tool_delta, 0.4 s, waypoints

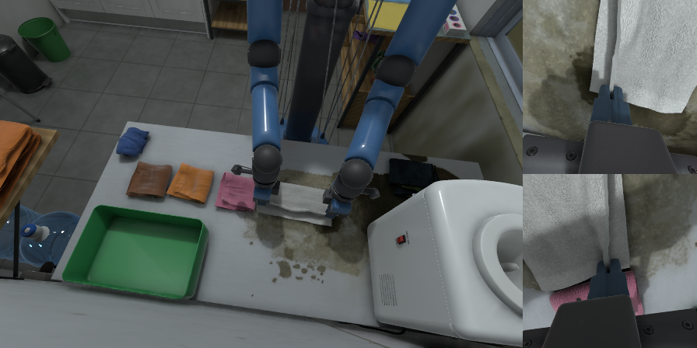R 20 750 285, -3 99 -13, -18 -13 -98, 3. L 241 748 243, -2 99 -14, 18 14 97, 3. Base. Camera 1540, 2 89 46, 100 -2 0

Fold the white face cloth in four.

R500500502500500500529 L500498502500500500529 B500501500
